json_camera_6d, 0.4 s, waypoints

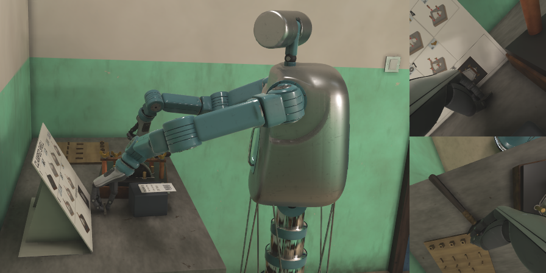R -300 -14 2146, -67 9 74, 11 99 -2, 0, tips 15 44 124, 21 54 125, 4 51 125. L -324 227 1703, -5 97 24, 98 0 22, 2, tips 16 -39 124, 23 -56 126, 4 -57 126. Base. Camera 1535, 6 -96 -26
{"right": {"position": [-0.300, -0.014, 2.146], "rotation": [0.734, -0.069, 0.675, 0.113, 0.993, -0.021], "gripper": 0.000, "thumb": [0.015, 0.044, 0.124], "index": [0.021, 0.054, 0.125], "middle": [0.004, 0.051, 0.125]}, "left": {"position": [-0.324, 0.227, 1.703], "rotation": [-0.211, -0.248, 0.946, 0.976, -0.002, 0.217], "gripper": 0.002, "thumb": [0.016, -0.039, 0.124], "index": [0.023, -0.056, 0.126], "middle": [0.004, -0.057, 0.126]}, "base": [0.000, 0.000, 0.000]}

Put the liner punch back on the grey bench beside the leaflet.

{"right": {"position": [-0.300, -0.013, 2.146], "rotation": [0.734, -0.069, 0.675, 0.113, 0.993, -0.021], "gripper": 0.000, "thumb": [0.015, 0.048, 0.122], "index": [0.021, 0.052, 0.125], "middle": [0.005, 0.050, 0.124]}, "left": {"position": [-0.325, 0.233, 1.706], "rotation": [-0.211, -0.251, 0.945, 0.976, 0.002, 0.218], "gripper": 0.000, "thumb": [0.018, -0.060, 0.115], "index": [0.021, -0.043, 0.121], "middle": [0.004, -0.049, 0.122]}, "base": [0.000, 0.000, 0.000]}
